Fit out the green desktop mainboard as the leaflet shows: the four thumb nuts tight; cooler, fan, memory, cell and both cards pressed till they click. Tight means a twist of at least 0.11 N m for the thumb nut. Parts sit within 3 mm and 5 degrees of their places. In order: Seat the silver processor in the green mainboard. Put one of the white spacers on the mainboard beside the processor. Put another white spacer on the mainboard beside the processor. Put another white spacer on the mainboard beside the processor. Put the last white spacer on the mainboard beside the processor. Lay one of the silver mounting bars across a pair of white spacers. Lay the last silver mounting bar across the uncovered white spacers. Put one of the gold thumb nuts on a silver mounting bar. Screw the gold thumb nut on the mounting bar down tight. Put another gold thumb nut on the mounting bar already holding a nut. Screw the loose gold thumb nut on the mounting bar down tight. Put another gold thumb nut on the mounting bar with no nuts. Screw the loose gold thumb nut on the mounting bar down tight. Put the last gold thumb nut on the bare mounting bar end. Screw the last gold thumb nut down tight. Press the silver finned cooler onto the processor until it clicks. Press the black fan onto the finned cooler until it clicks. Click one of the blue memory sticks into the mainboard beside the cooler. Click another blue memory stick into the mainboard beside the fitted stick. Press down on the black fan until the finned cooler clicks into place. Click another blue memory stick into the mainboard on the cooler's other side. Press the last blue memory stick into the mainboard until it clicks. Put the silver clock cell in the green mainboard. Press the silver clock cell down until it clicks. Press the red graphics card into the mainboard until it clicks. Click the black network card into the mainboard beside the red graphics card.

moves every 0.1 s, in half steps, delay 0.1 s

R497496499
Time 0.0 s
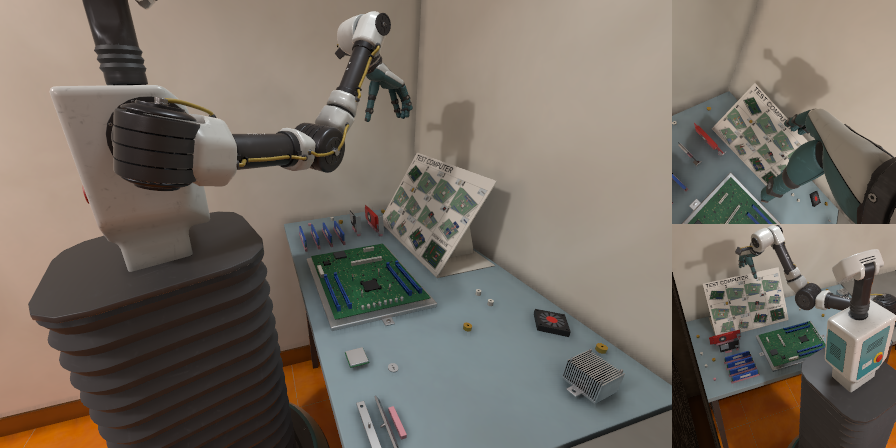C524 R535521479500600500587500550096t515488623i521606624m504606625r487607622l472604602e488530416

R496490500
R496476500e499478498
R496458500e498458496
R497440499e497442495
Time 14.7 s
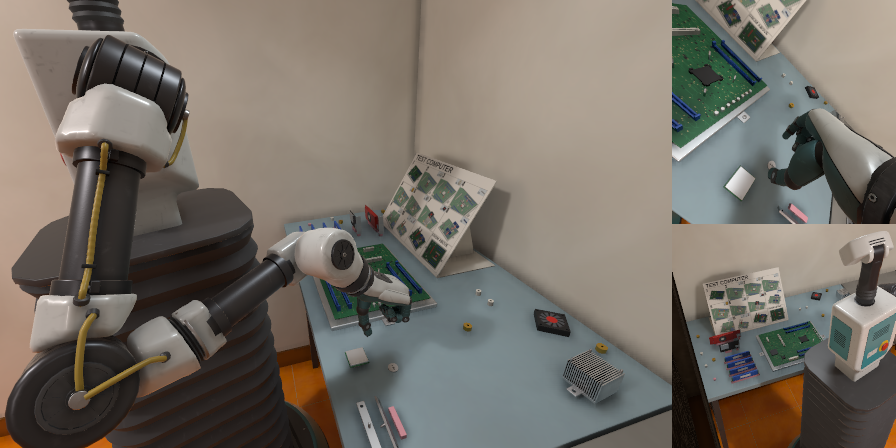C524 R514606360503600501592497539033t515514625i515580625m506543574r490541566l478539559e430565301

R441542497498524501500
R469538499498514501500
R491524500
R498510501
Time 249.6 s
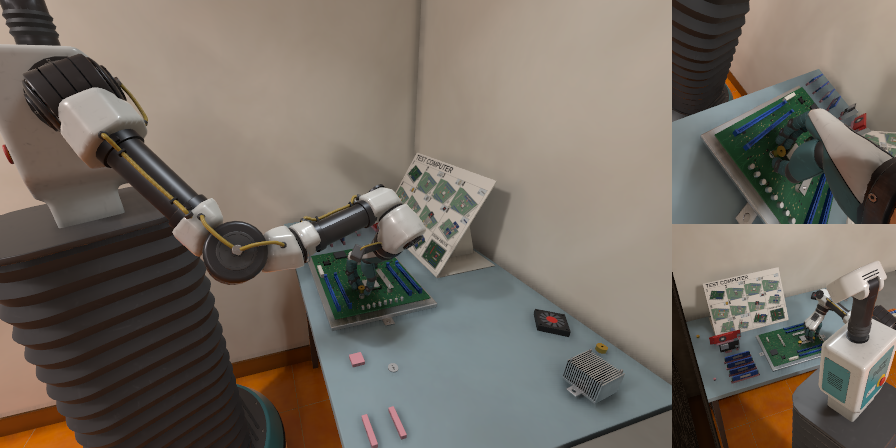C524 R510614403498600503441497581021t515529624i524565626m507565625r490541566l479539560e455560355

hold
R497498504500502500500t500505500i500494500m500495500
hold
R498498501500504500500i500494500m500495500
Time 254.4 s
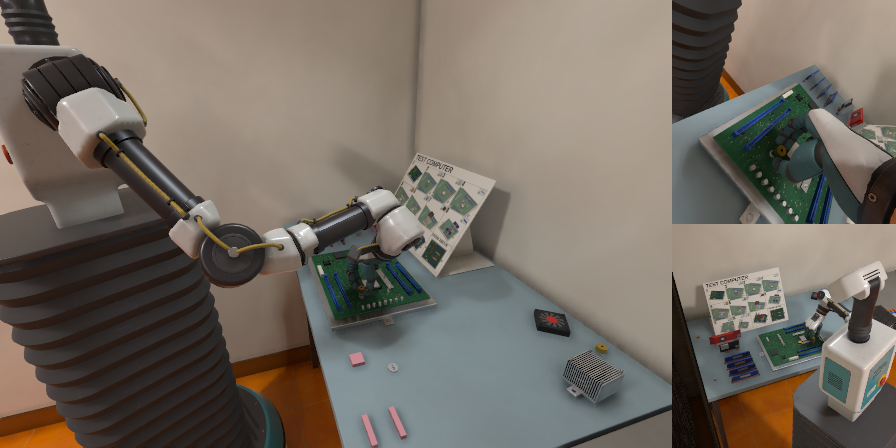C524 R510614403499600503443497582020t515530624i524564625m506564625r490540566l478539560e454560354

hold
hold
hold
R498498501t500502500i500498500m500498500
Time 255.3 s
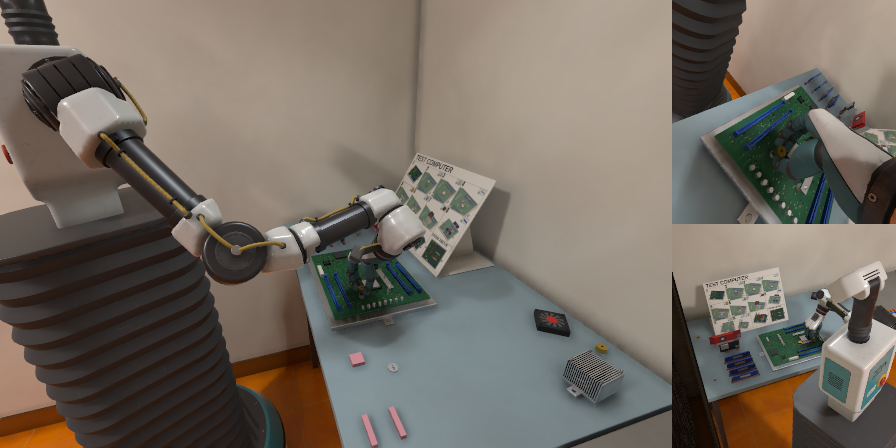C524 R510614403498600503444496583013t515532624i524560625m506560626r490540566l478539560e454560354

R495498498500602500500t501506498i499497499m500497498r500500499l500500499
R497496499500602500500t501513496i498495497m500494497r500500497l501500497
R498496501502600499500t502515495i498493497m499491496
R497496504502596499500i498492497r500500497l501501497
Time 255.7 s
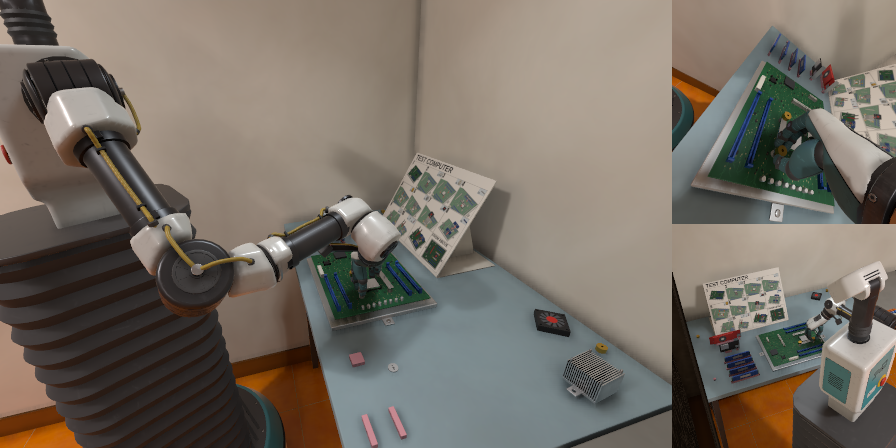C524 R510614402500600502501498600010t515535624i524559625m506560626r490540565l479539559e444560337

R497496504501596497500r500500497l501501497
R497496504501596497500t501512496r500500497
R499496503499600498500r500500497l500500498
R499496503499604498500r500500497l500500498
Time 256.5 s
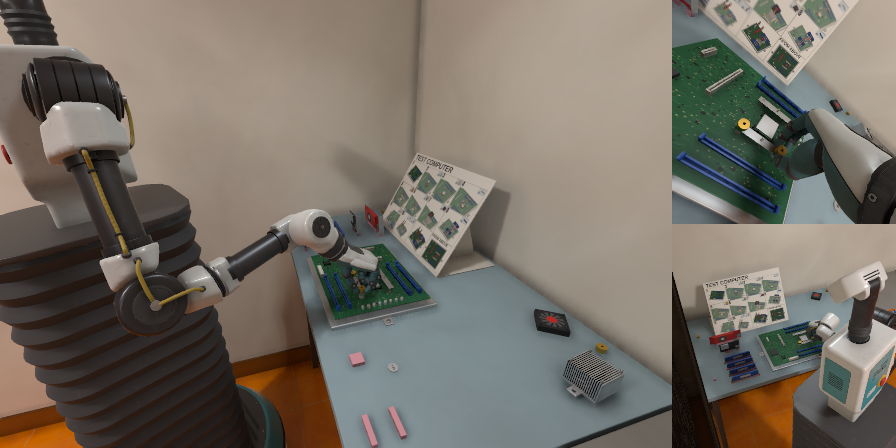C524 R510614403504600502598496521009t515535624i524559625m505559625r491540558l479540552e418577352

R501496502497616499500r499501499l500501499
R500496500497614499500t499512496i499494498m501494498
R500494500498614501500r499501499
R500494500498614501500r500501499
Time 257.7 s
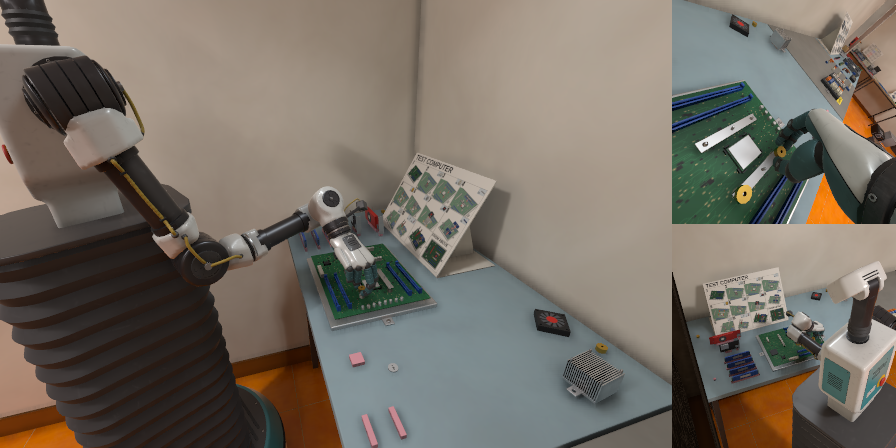C524 R510614403502600497567497426018t514530624i524563625m506563626r490541556l478542551e423578383

R499496498502384499500t501499500i500501500r500499506l500498505
R498496501502384499500r500500505l500499504
R498496501502384499500r500500503l500499503
R498496501502388499500r500500502l501499503
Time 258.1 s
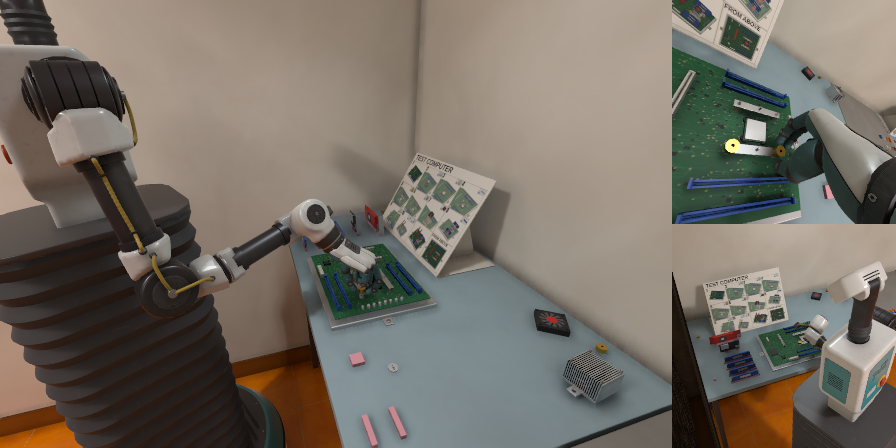C524 R510614402503600499600497493020t515529624i524564625m506565626r490540561l478540555e417580362

R498496501502392499500r500500502
R498496501503396501500r500500502l501499502
R498498501503398501500r500500502l500500502
R501496502503400501500r500500502
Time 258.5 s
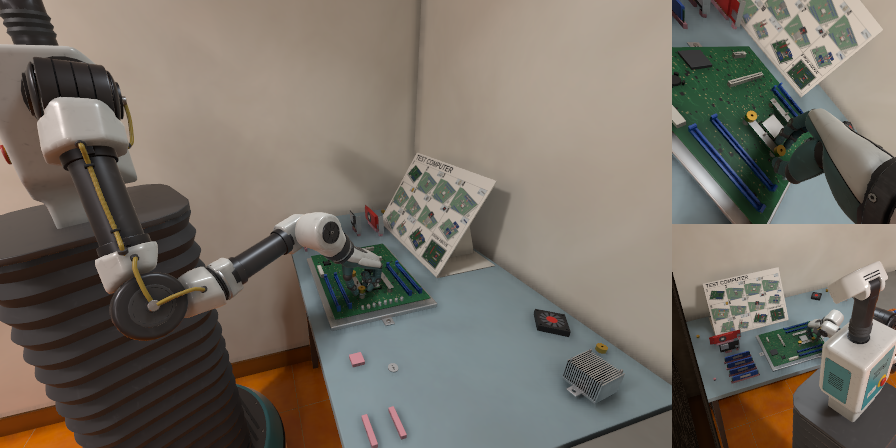C524 R510614402503600501579497561020t515529624i524564625m506565626r490541563l479539558e425571339

R501496502501404502500r500500502
R501496502501404502500
R499496503501402502500
R499494503503400501500
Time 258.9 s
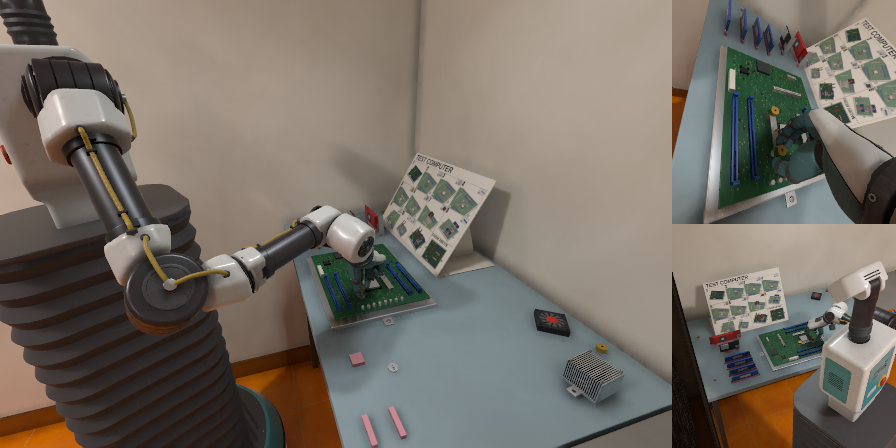C524 R510614402501600502525498597020t515529624i524564625m506565626r490540566l479539559e439561333

R501494502501396502500
R499496503502390504500
R498494505502416504500
R496494506501456502500
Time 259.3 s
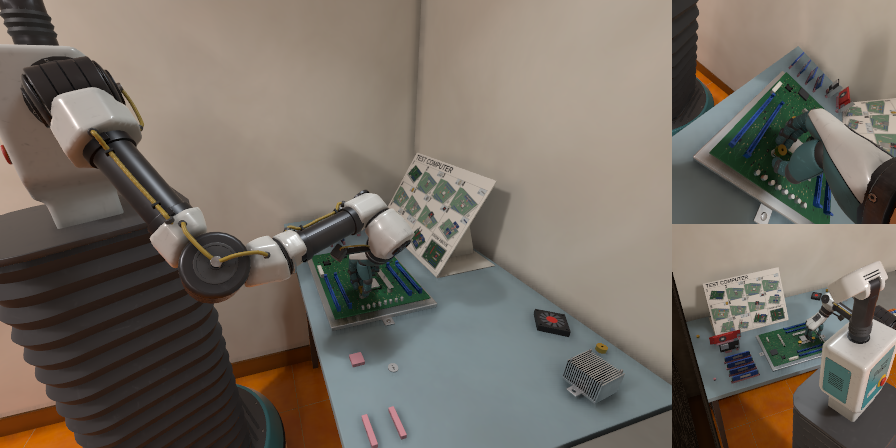C524 R510614402500600503458497591020t515529624i524564625m506565625r490540566l479539559e451560349

hold
hold
hold
R497496499
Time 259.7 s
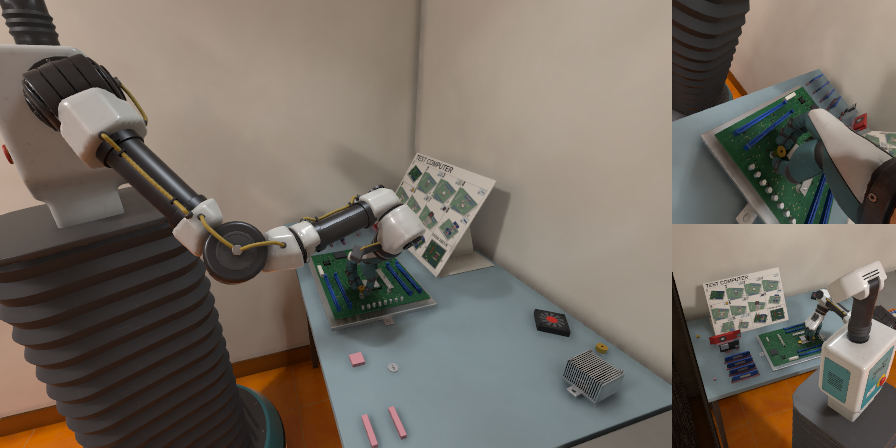C524 R510614403498600503441497581020t515529624i524564625m506565626r490540566l479539559e454560355

Rt500504500i500496500m500494499
hold
R498496501500502500500i500496500m500495500
R499496498500504500500t500501500i500496500m500501500
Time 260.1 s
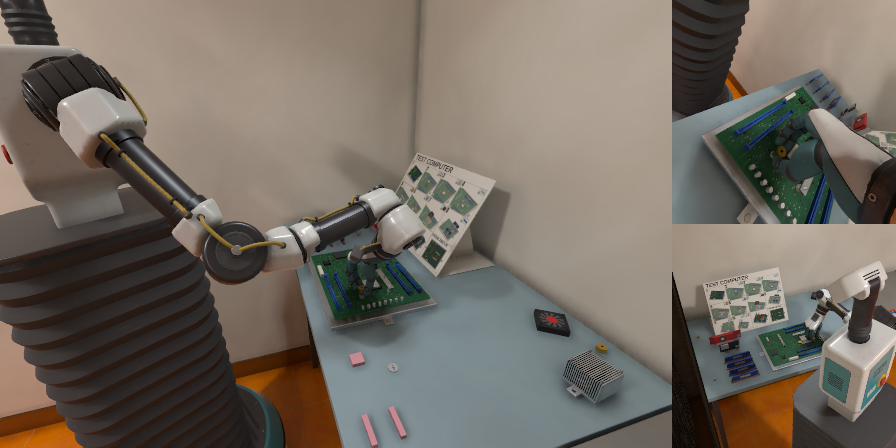C524 R510614403498600503441497581014t515532624i524561625m506561625r490540566l479539559e454560355

R499496498500518500500t500498500i500496500m500501500
R497498499500556500500i500495500
R497498499500590500500t500504499i499498499m500497499
R495496498500604500500t501510498i498496498m500494498r500500498l500501498
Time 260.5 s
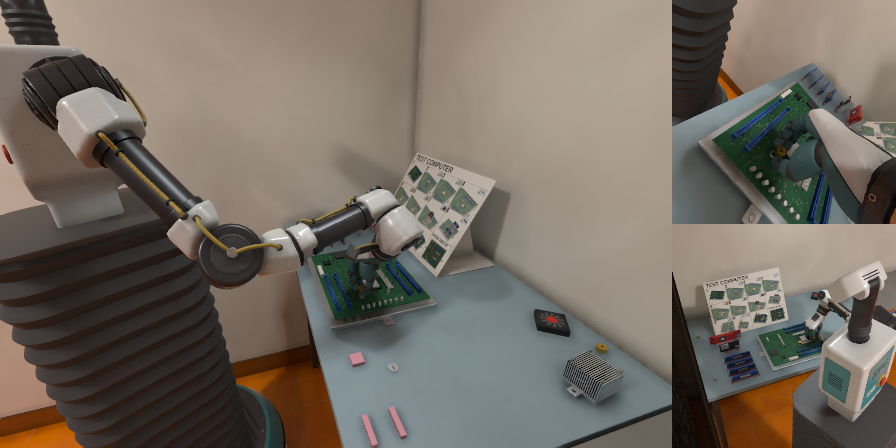C524 R510614403499600503454497589014t515531624i525559626m506561625r490540566l479539559e452560350

R497496499502602499500t501516496i498494497m500492497r500500497l501500497
R498496501501598497500t501513496i498493497l501501497
R497496504501596497500t501511496i498492497r500500497l501501498
R497496504501596497500m499492496r500500497l501501498
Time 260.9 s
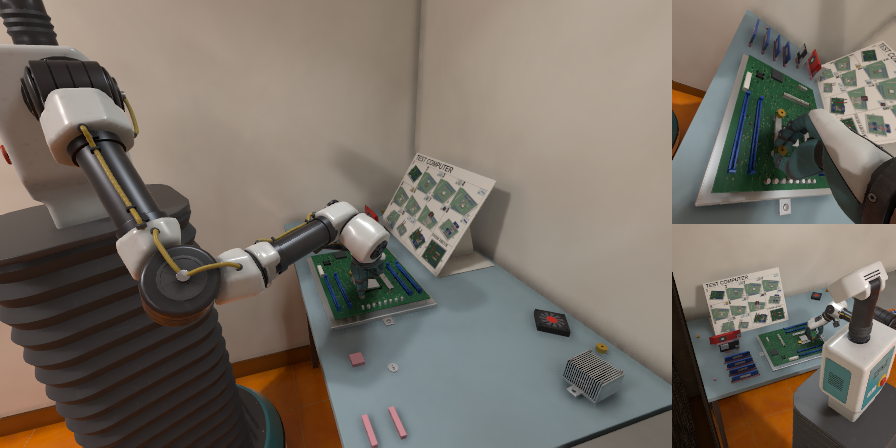C524 R510614402500600503520497598009t515536623i524559625m506560625r490540563l479539556e441560333

R499496503502598499500t501509497m499493497l500500498
R499496503500600500500t500507498i499494498m500494498r500500497l500500498
R499496503499604498500t500506498m500495498l500500498
R501496502497608499500i499495498r500501497l500501498
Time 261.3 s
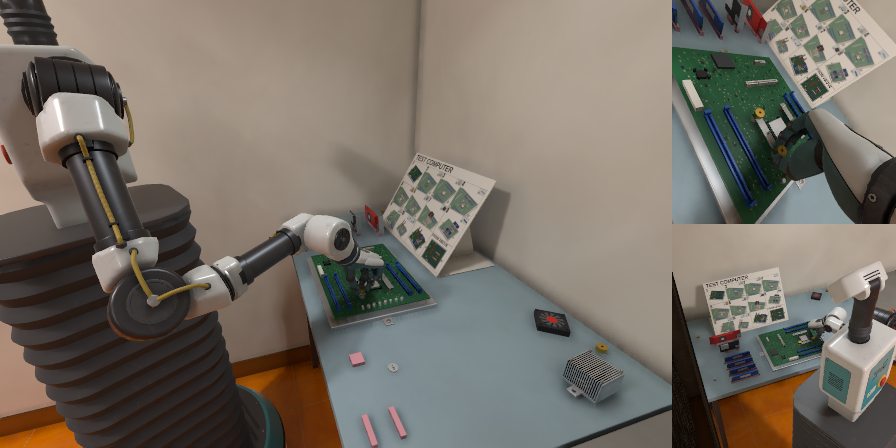C524 R510614403502600503576497565009t515535623i524559625m506560625r490540560l479540554e427569337

R501496502497612499500t501508497l500501498
R500496500497614499500t501510497i499494498m500494497
R500496500497612499500t501508498i499496499m500495498r499501499l500501499
R500496500497614499500
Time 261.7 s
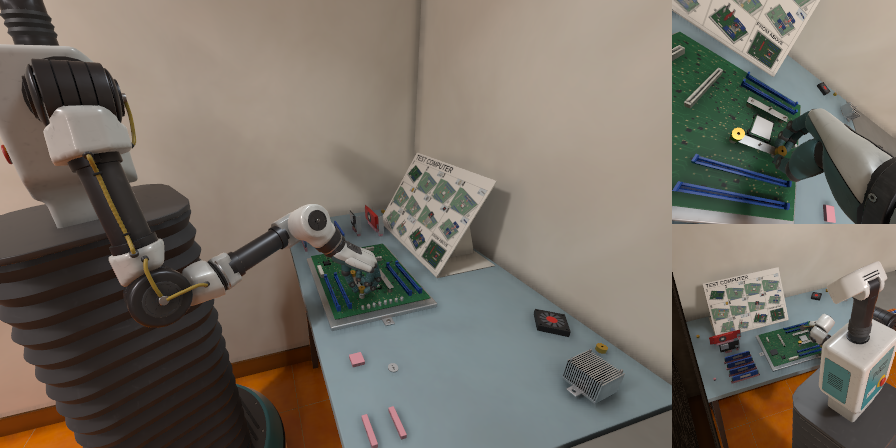C524 R510614403503600501600497498009t514535623i524558625m506560625r491541557l479541552e417579360

R500496500497614499500t502508498r499501499
R499496498497614499500t503509497r500501499
R500496500497614499500t504510497
R500496500498602501500t503507498m500498499
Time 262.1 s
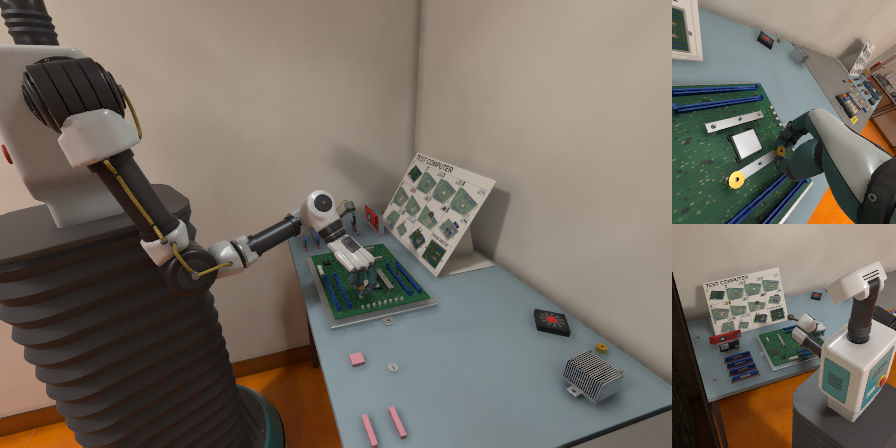C524 R510614403503600498570497428009t513534624i524558625m506558624r490542556l478542551e422579382

R498494501498564501500t501502500i500499500m500499500
R498494501500516500500t501498500i500501500m500501500
R498496501500458500500t502496500i500503500m500503500
R497498499502418499500i500503500m500503500
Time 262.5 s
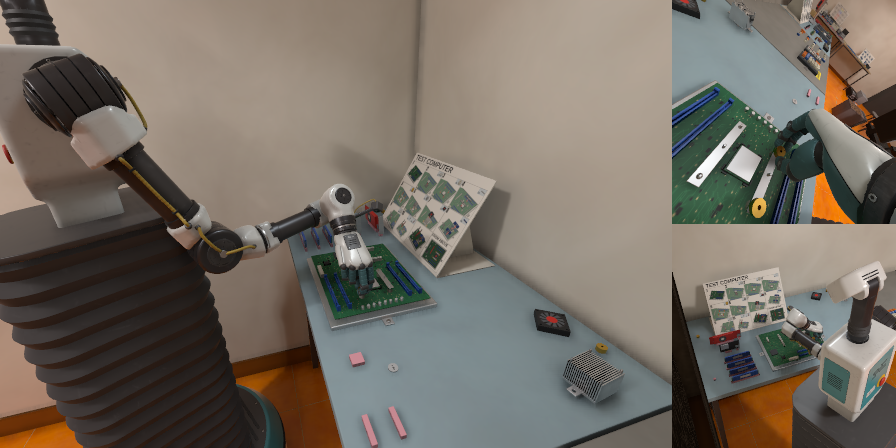C524 R510614403501600496531496405011t511533624i524559626m506559625r490543556l478542551e431574391

R495498498500396500500t501498500
R496496497500390500500t501499500i500503500m500502500r500499502l500499501
R497496499500390500500t501499501m500502500r500498506l501498505
R499496498502390499500t502499501m500502500r500500505l500499504
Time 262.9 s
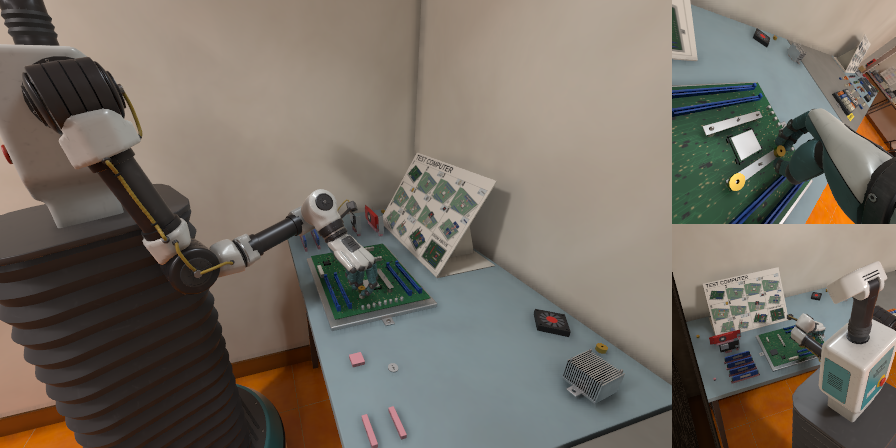C524 R510614403502600498580497440018t513530624i524562625m506562625r490542556l478542551e420579379

R498498501502392499500r500499503l501498504
R498496501502390499500r500500502l501498503
R498496501502388499500r500500502l500499504
R500496500502390499500r500500502
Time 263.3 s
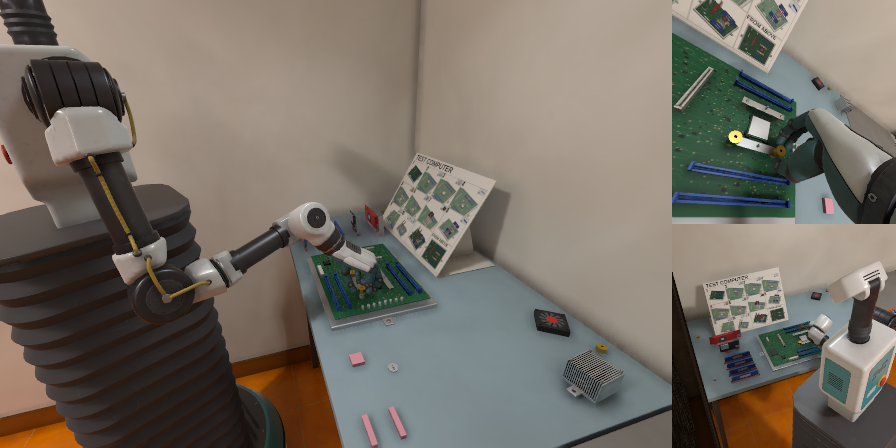C524 R510614402503600499600497508020t515529624i524564625m506564625r490541562l479539557e417579357

R498496501503396501500r500500502l500500501
R498496501503400501500r500500502l501500501
R498496501503402501500r500500502
R500496500503402501500
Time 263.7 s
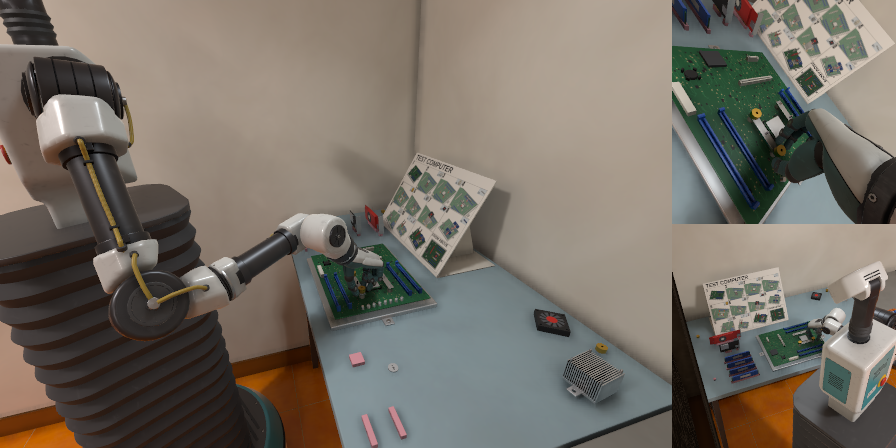C524 R510614402503600502570497571020t515529625i524564625m506564625r490541565l479539559e428568336

R501494502503426501500r500499501
R502494504503462501500
hold
hold
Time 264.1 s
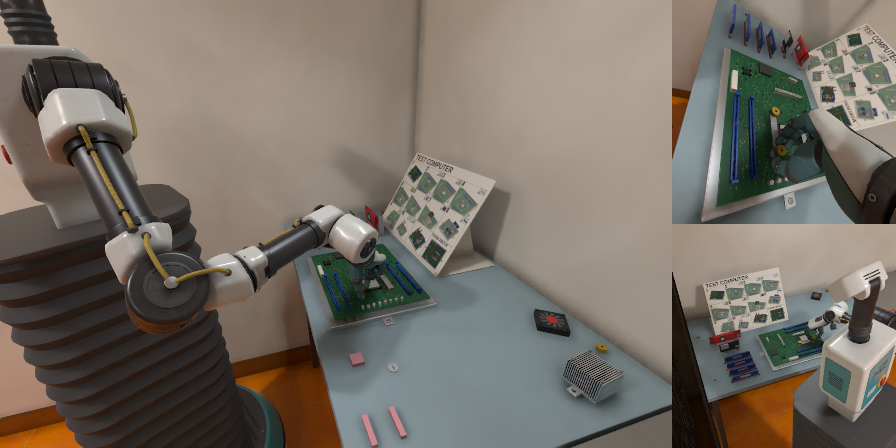C524 R510614402501600503528497596020t515529625i524564625m506564625r490540566l479539560e439561332

R498494501500500500500
R498496501
hold
hold
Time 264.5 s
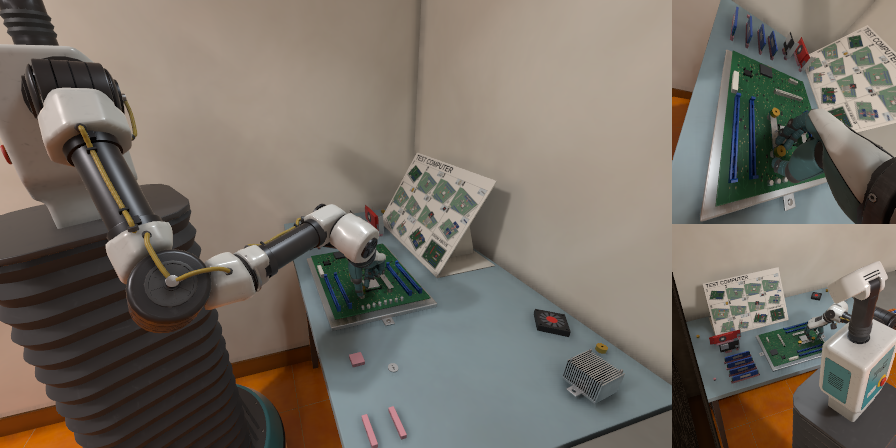C524 R510614402501600503528496596020t515529625i524564625m506564625r490540566l479539560e439560332

hold
R498498501502500499500t500506500i500495500m500496500
R497498499504500498500
Rt500505500i500495500m500496500
Rt500505500i499499500m500496500
Rt501509497i499495498m500496498r500500499l500500499
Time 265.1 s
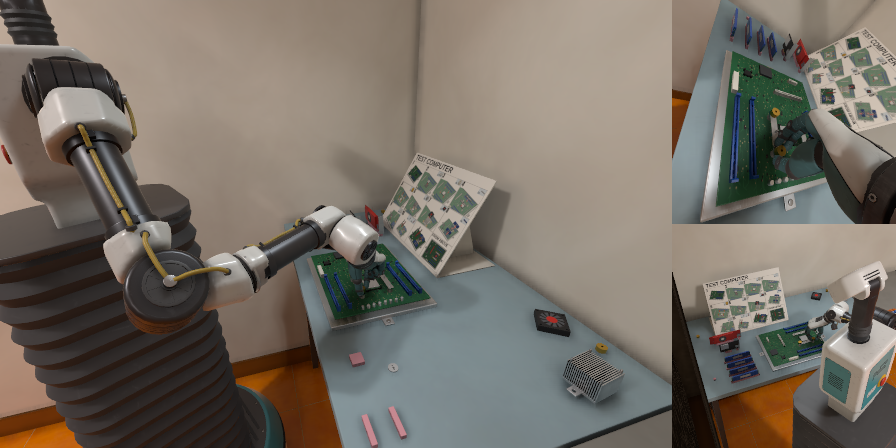C524 R510614402502600505528495596013t515533625i524561626m506561625r490540566l479539560e439560331

R498500501t502518493i498490496m500492496r500500497l500500497
Rt502518493l501500497
R498498501500512500500t502516494r500500497
R498498501500532500500t503517494i498491497r500500497l501501497
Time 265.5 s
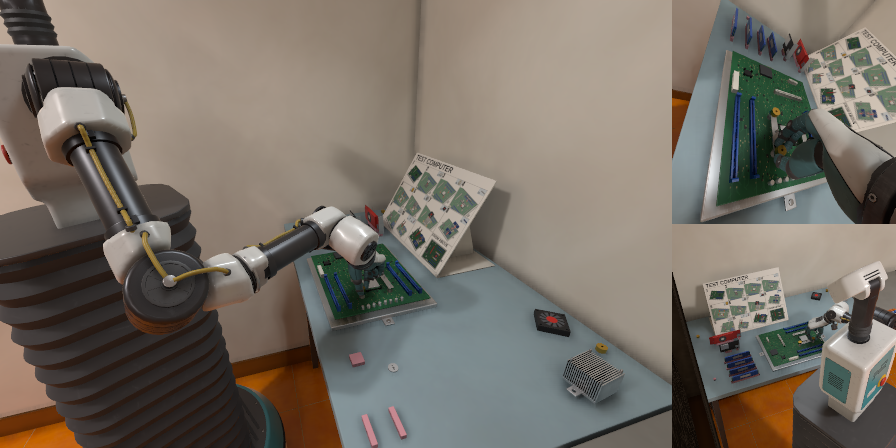C524 R510614402502600505528495596009t514536624i524559625m506560625r490540563l479539557e439560331

R496498502500550500500m499492496r500500497
R497496504500556500500r500500497l500500498
R499498503500558500500t504515494r500500497l500500498
R499498503499558498500l500500498
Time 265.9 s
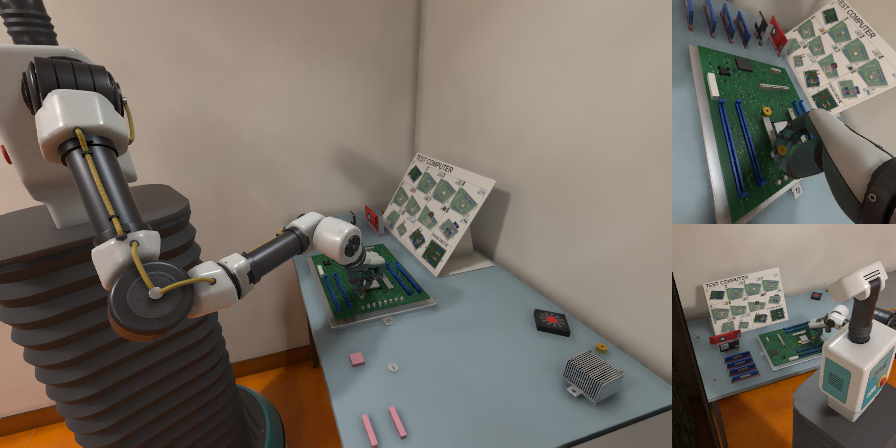C524 R510614402503600505557495582009t513536624i524559625m505560624r490540560l479539554e433563331

R499498503499558498500t504516494i498491497r500501498l500501498
R499496503499558498500t505517494i497490497m500492497
R499496503500558500500r499501499l500501499
R501498502499558498500t507520492i497490496m500490495r499501499l500501499
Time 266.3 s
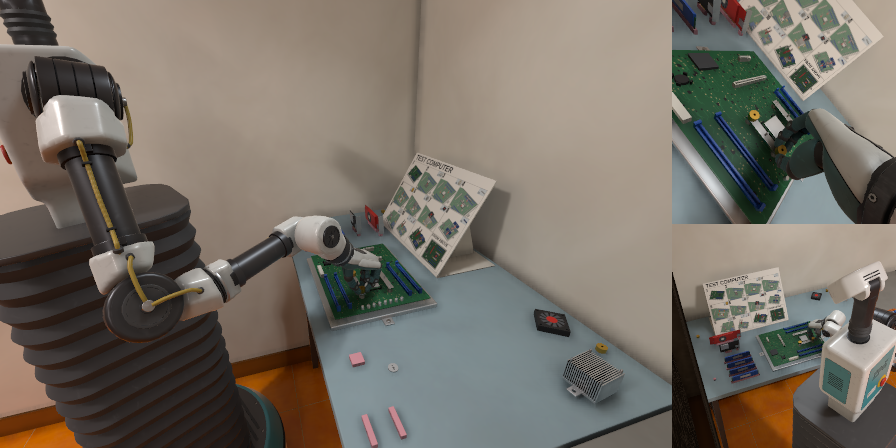C524 R509614402505600503584494555007t513537623i524558625m505560625r491541558l479540552e424571338

R501498502497550499500t507522491i498489495m500488494
R501498502497536499500m500489495r500501499l500501499
R500496500498524501500r500502499
R500496500500520500500t509522491i497491497
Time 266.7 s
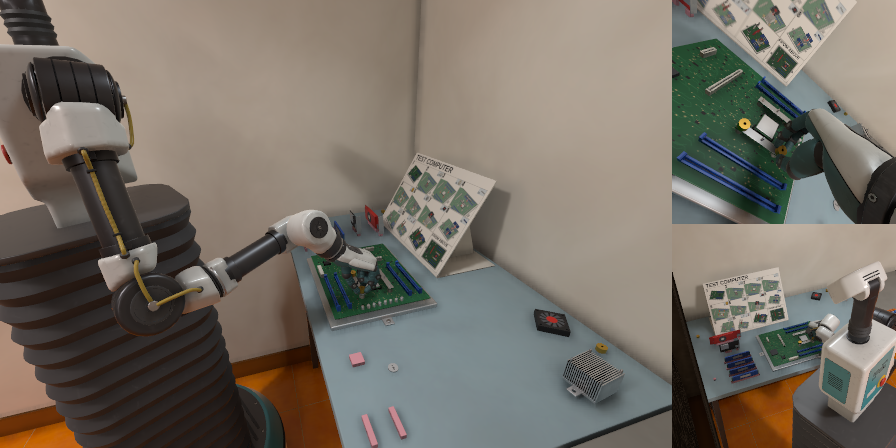C524 R509614403505600502596494527006t511537623i525556624m505560624r490542556l478542551e418576349

R500496500500520500500
R500496500499520498500
R500498500499520498500
R502498499497518499500
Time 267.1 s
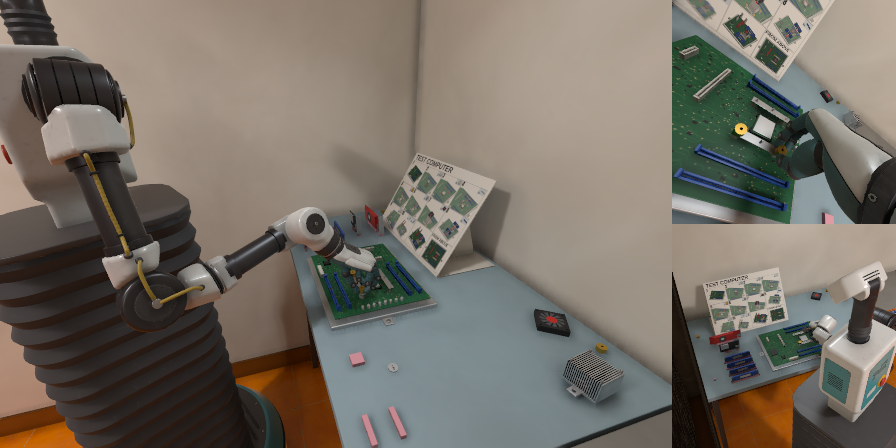C524 R509614403506600501599494514007t512537623i524557625m505560625r490543556l478542551e416578354

R502498499498518501500
R502496499498520501500t510522491i497490496
R500498500500496500500
hold
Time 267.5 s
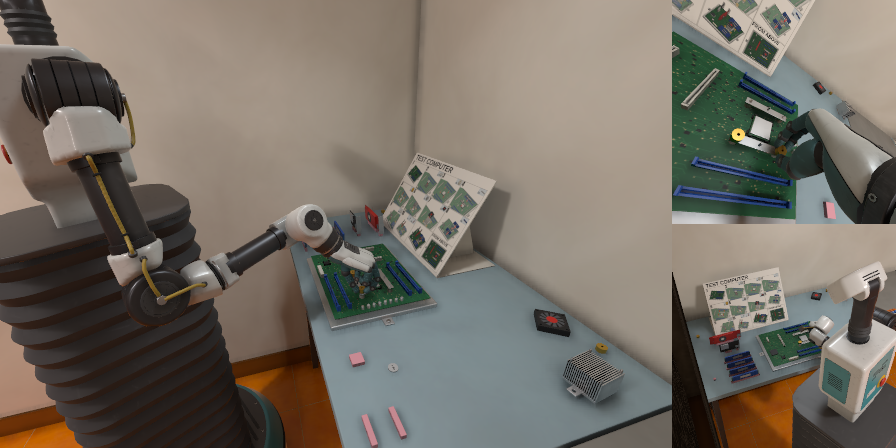C524 R509614403505600500600495502007t512537623i524557625m505560625r490543556l478542551e416579358

hold
hold
Rt511522491
R499498503
hold
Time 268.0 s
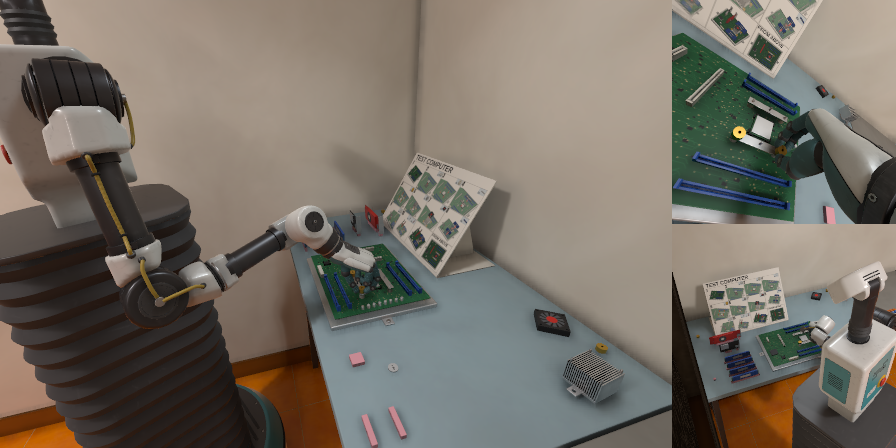C524 R509614403506600501599494508007t514537624i524557625m505560624r490543556l478542551e416579357

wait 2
Rt507517494i498492497m500491496
Rt502506498i499497499m500497499
Rt500499500i500501500m500501500
Rt500497500i500503500m500503500
Rt501495500i500505500m500505500
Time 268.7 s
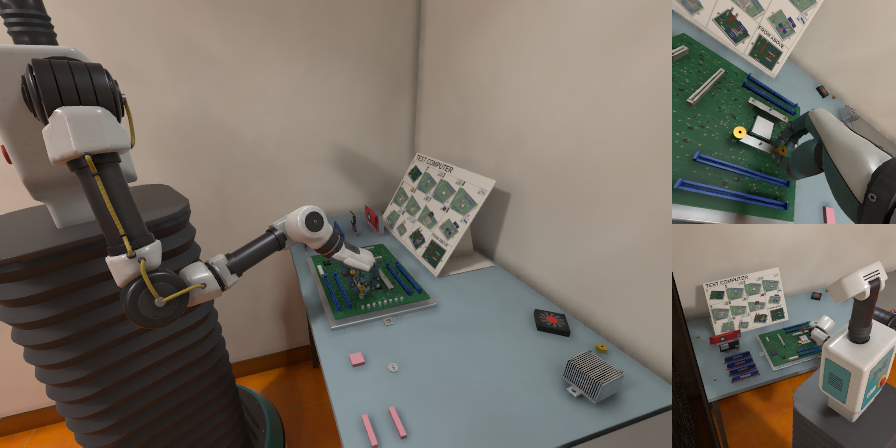C524 R509614403506600501599494509009t513535624i524558625m505561625r490543556l478542551e416579357

Rt502494500i500506500m501506500r500498503l500498504
Ri500506500m501503500r500498506l500499503
R498496501i500503500m501500500r500498506l501498506
Rr500500502l501499504
